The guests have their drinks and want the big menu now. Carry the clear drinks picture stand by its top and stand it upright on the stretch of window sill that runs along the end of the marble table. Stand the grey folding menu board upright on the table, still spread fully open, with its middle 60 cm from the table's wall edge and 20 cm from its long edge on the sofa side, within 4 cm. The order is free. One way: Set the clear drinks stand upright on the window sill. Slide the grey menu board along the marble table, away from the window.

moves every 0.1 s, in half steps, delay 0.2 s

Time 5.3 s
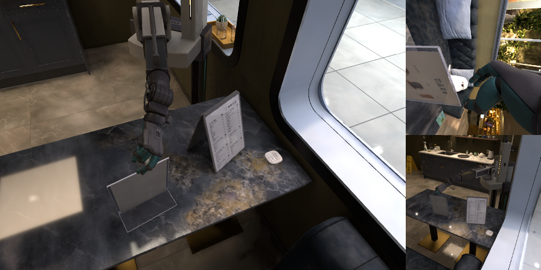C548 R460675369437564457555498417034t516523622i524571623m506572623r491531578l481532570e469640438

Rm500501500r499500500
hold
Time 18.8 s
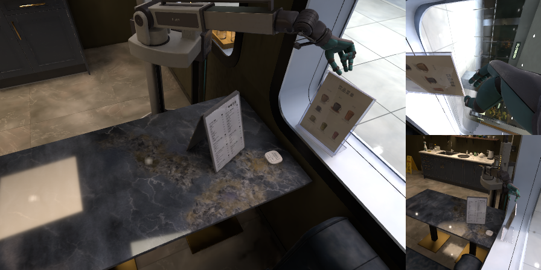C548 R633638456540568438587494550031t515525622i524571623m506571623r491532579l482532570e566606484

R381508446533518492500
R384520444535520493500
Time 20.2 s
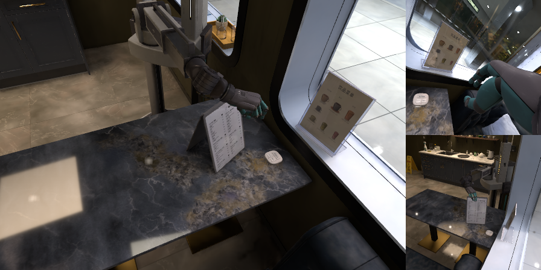C548 R554668421541591502590460481032t515524622i524571623m506571623r491532579l482532570e498635444

R407586472543512486500
R407592479543512484500m500501500
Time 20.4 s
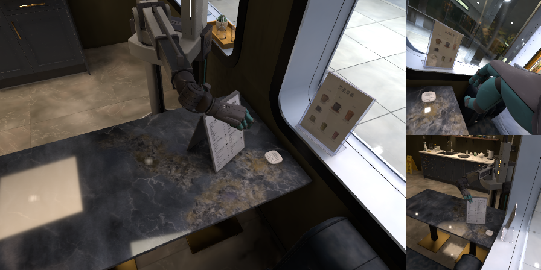C548 R540680417546587518586461467033t515524622i524572623m506571623r491532579l482532570e482649436

R408598486544510482500
R414600495542508481500
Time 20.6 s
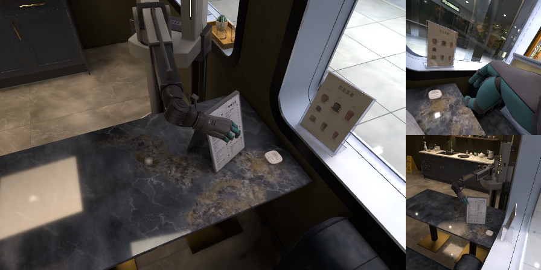C548 R533687415550582527583462459033t515524622i524572623m506571623r491532579l482532570e478655433

R429600506539506479500
R444596515534506479500t500499500
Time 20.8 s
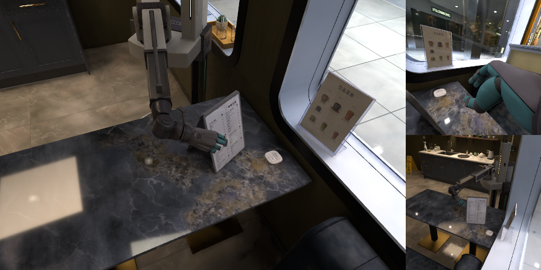C548 R521700414559570540577464448033t515524622i524572623m506572623r491532579l482532570e463675429

R463580519526504481500
R480554518515500486500
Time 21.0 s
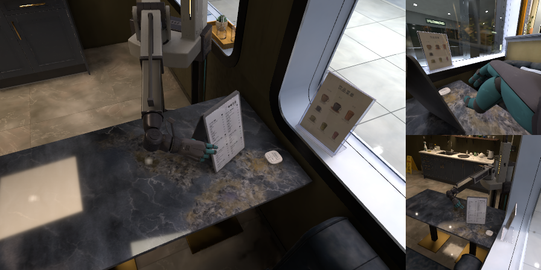C548 R516708414564561546574465443033t515524622i524572623m506572623r491532579l482532570e459682429

R491528511509500494500
hold
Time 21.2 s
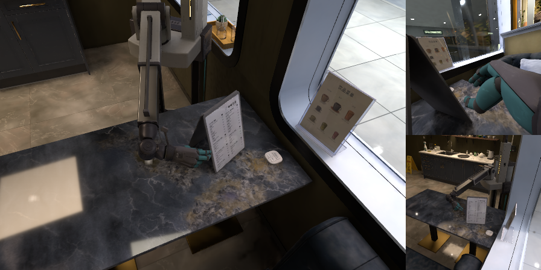C548 R511718417571549551570466437034t515523622i524572623m506572623r491532579l482532570e453698431

hold
hold
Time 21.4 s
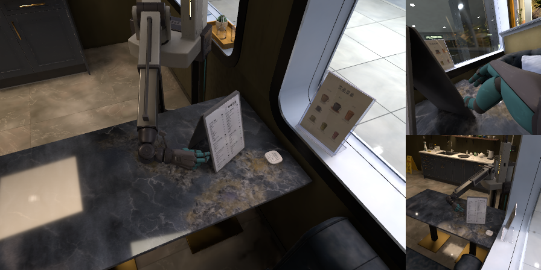C548 R511720418571547552569466436034t515523622i524572623m506572623r491532579l482532570e453700431

hold
hold
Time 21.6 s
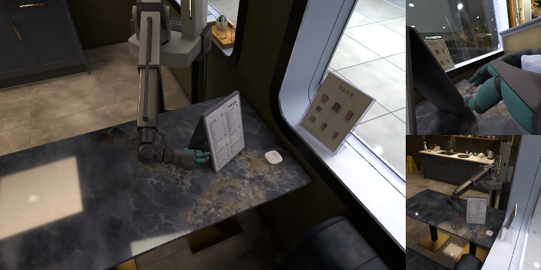C548 R511720418571547552569466436034t515523622i524572623m506572623r491532579l482532570e453700431

R500500500
hold
hold
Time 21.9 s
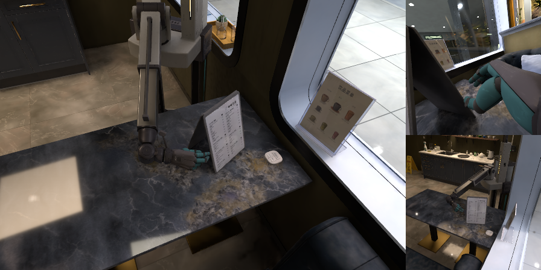C548 R511720418571547552569466436034t515523622i524572623m506572623r491532579l482532570e453700431

hold
R506510509
R516520517t500502500i500498500m500498500
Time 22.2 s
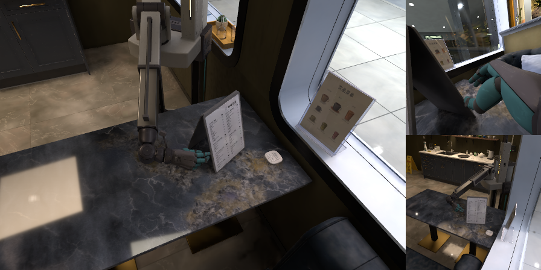C548 R511720418571547552569466436034t515523622i524572623m506572623r491532579l482532570e453700431

R525524524t501504499i500497499m500497499r500499499
R532526529t501510498i499494499m500495498r500499496l501500498
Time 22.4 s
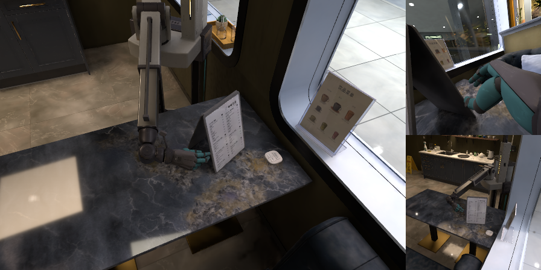C548 R512721419571547552569466436034t515523622i524572623m506572623r491532579l482532570e454700432

R533526530t500502500i500498500m500497500r500500499l500500501
R533524530t500502500m500499500l500500501
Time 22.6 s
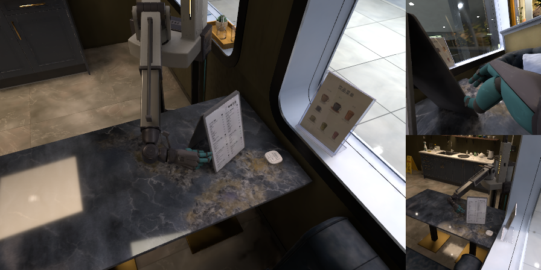C548 R515724422571547552569466436031t515525622i524570623m506570623r491532579l482532570e457703434

R529520525t501511497i499495499m500494499r500499498l501500499
R522514518t500500501i500499500m500499500r500499500l500500501
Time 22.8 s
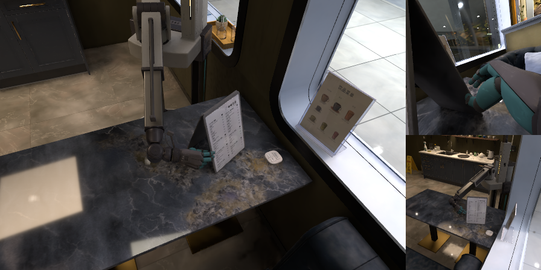C548 R519727425571547552569466436023t516530621i523567622m506568622r491531577l482532569e460705437

R511508509t500505499i500496500m500497500r500500499l501500500
R501502503t501514495i499491498m499492497r500499496l501500498
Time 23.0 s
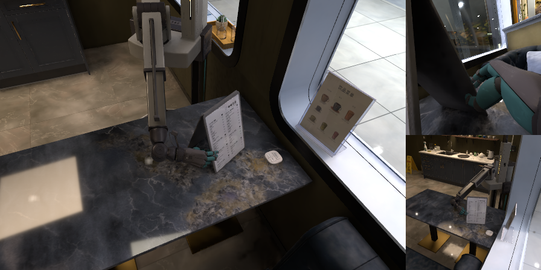C548 R523730428571547552569466436016t516534620i523565622m506565622r491531577l482532569e464708440

Rt499496501i500501500m500501501r500501500l500501501
Rt500501500i500499500m500499500r499500500l500500501
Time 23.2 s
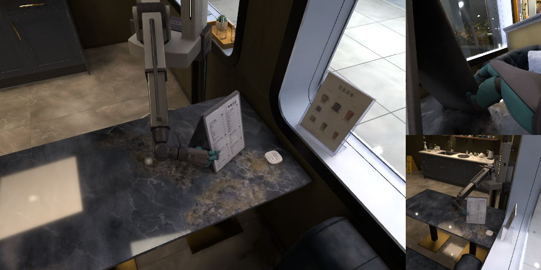C548 R524731429571547552569466436015t516534620i523564623m506564622r491531577l482532569e464708441

Rt501511496i500495499m500495498r500499497l501500499
Rt504526487i498486496m499486494l502499496
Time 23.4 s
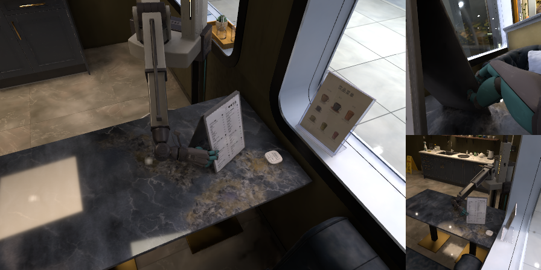C548 R524731429571547552569466436006t516539619i523560622m506561621r492531576l482532568e464708441

Rt499493503i501504501m500503502r500500501l500501502
Rt500498502i500502501m500503502l500501503
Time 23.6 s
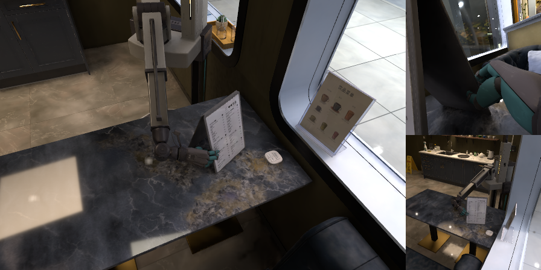C548 R524731429571547552569466436002t516542618i523559622m506559620r491530576l482532568e464708441

Rt501511496i500495499m500496499r500500499l501500501
Rt504527485i498485495m500486493r500499496l502499496
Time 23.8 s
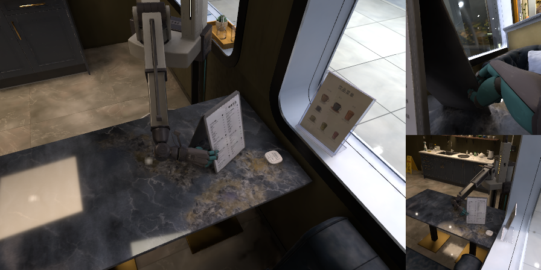C548 R524731429571547552569466436002t516542618i523559622m505558620r492530575l482531567e464708441

Rt504526485i498485495m500486493
Ri498485495m499487494r500499496l502499496
